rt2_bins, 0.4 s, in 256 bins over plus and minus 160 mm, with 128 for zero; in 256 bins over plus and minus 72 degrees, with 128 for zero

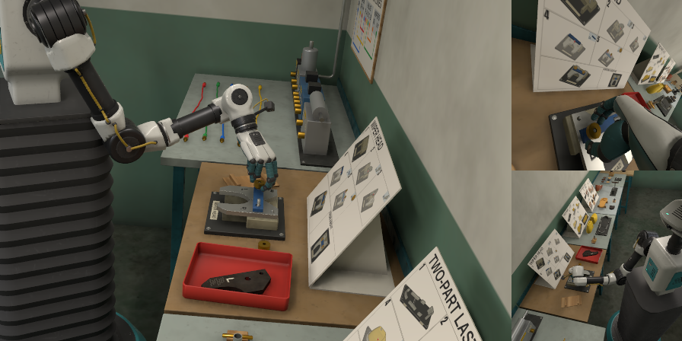R 479 -314 82, 0 1 -100, 23 -97 -1, 37, tips 15 21 125, 25 72 126, 6 72 126, -10 41 58, -22 41 52. Base. Camera -197 -1526 764, 43 80 -42, 89 -44 9

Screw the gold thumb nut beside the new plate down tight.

0 128 128 128 128 128 211 154 128 129 128 128 128 128 128 126 128 128 129 131 128 128 131 128 128 128
